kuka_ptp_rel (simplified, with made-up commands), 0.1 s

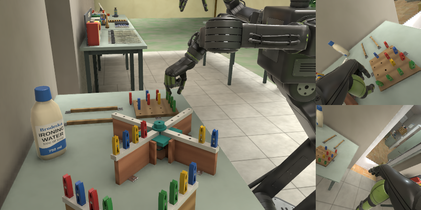R joints 101 80 -46 114 -87 108 -147, 353 -384 383, 0 0 -100, 100 0 0, 96, tips 15 -12 123, 21 106 124, 4 106 125, -13 107 122, -28 104 102. L joints 95 19 -102 113 54 -90 110, 457 24 102, 1 0 -100, -98 -22 -1, 10, tips 15 -29 124, 15 -65 126, 7 -44 74, -10 -40 66, -21 -40 59. Torso joints 424. Base. Camera 506 1062 464, 1 -93 -38, -100 -2 0

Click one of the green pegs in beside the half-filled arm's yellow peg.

L: PTP_REL {A1 -0.67, A2 -0.50, A3 -0.25, A4 -0.56, A5 -0.53, A6 0.29, A7 0.17}
